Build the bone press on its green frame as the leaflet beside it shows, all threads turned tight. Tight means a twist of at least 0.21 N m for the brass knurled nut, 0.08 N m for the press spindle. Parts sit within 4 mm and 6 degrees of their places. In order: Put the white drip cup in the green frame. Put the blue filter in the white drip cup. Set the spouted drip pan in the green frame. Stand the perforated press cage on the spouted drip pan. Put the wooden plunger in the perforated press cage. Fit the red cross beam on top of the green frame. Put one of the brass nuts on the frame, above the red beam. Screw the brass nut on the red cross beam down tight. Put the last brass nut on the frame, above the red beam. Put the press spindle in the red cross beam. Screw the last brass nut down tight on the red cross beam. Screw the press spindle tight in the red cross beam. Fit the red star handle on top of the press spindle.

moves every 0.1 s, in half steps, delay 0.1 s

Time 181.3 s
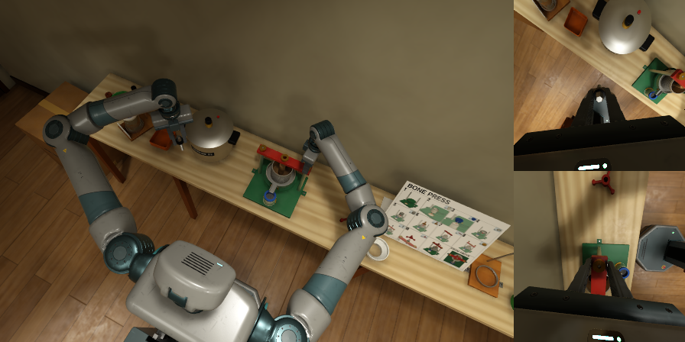C563 R568790405500600499466500406039e599731326 L440752410500600500595500532027e362708385

R501498498500352500500
R502498496500354500500e496492505
R502498496500354500500
R500498496502354501500
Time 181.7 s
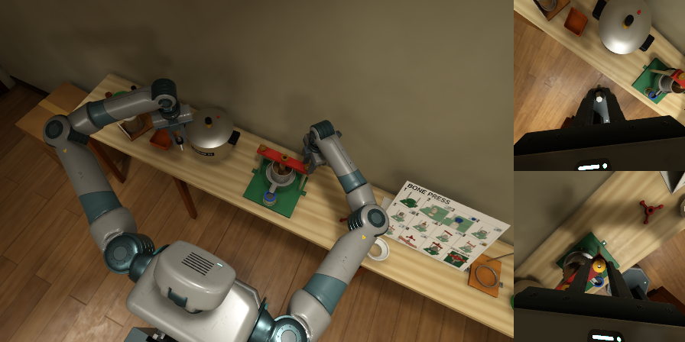C563 R568790406500600500547499412039e599730326 L440752410500600500595500532027e362708385

R500498496502354501500
R501498498502354501500e498490504
R501498498500354500500
R501498498500378500500
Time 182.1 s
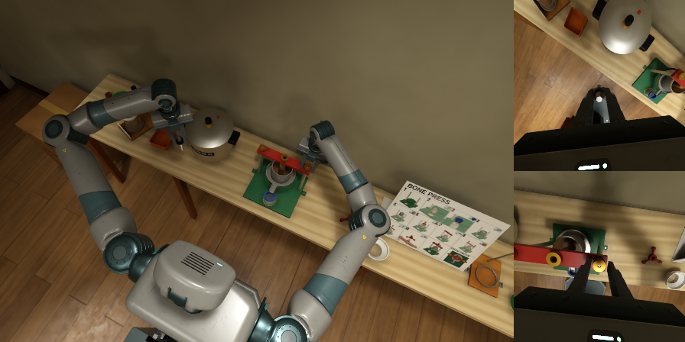C563 R568790406500600500597500475039e600728326 L440752410500600500595500532027e362708385

R500498496500422500500
hold
R502498496
R502498496500496500483
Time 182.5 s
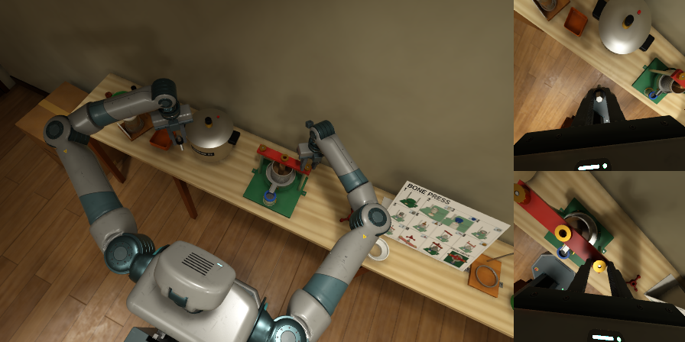C563 R568790406500600500598500519039e600728326 L440752410500600500595500532027e362708385

hold
hold
hold
R502498496500526500500
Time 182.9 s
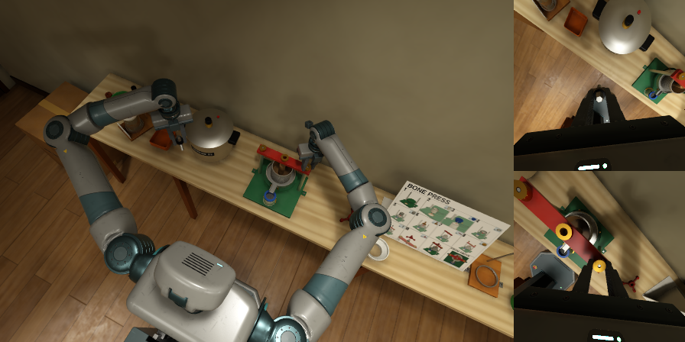C563 R568790406500600500598500520029e600728326 L440752410500600500595500532027e362708385

R502498496500570500500
R502498496500610500504
R502498496500634500500e493506505
R502498496500644500500
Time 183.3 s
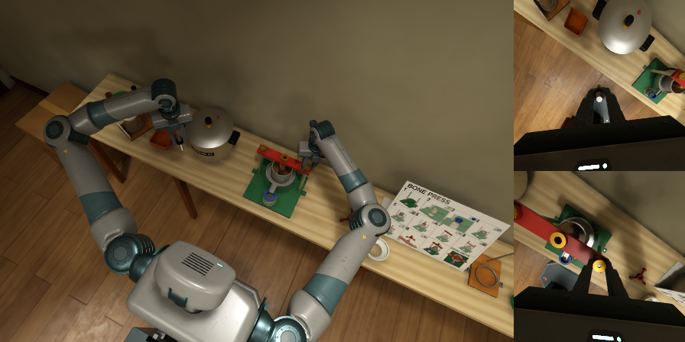C563 R568790406500600500598500480029e599729326 L440752410500600500595500532027e362708385

R502498496500646500500
R502498496500646500500e492506507
R502498496500646500500
R502498496500648500500
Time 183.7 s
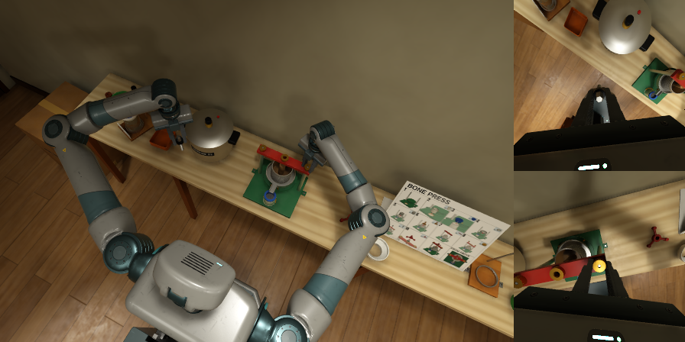C563 R568790406500600500552500415029e599730326 L439752410500600500595500532027e362707385

R502498496500648500500e492508507
R502498496500648500500
R502498496500646500500
R502498496500646500500e492508507
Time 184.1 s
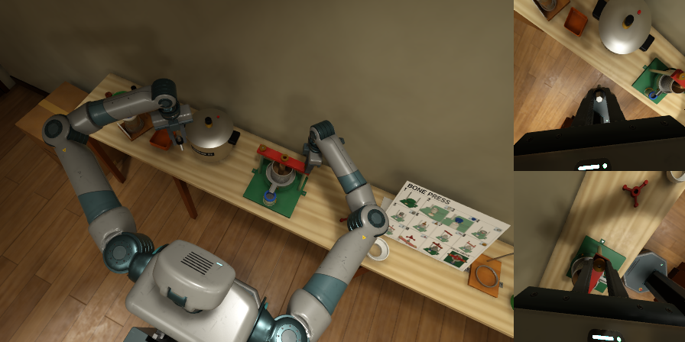C563 R568790406500600500471500404029e599732326 L439752410500600500595500532027e362707385

R502498496500646500500
R502498496500648500500
R502498496500648500500e493508505
R502498496500648500500
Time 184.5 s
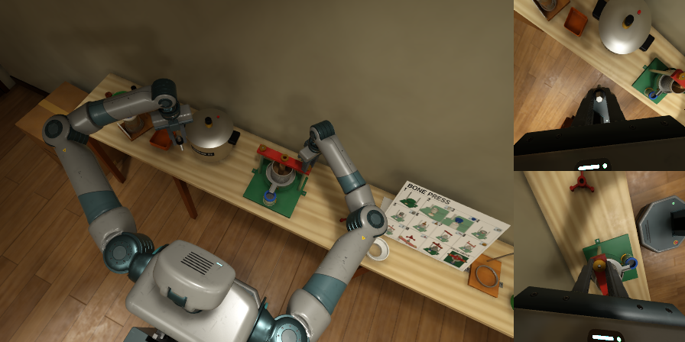C563 R568790406500600500410500457029e599733326 L440752410500600500595500532027e362708385

R502498496500646500500
R500498496500646500500
R500498496500646500500e494508504
R500498496500646500500
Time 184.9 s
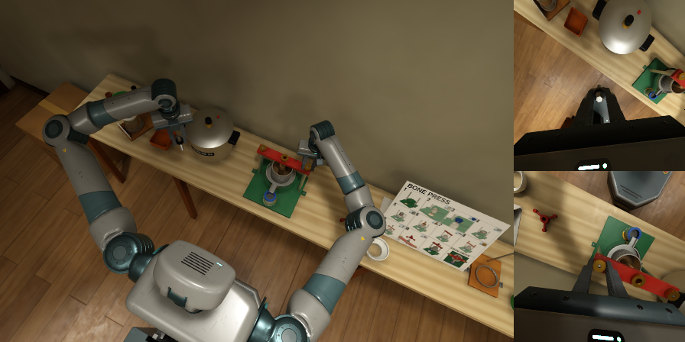C563 R568790406500600500407500538029e598735326 L440752410500600500595500532027e362708385

R500498496499648502500
R500498496499648502500
R500498496500648500500
R500498496500646500500e491514505
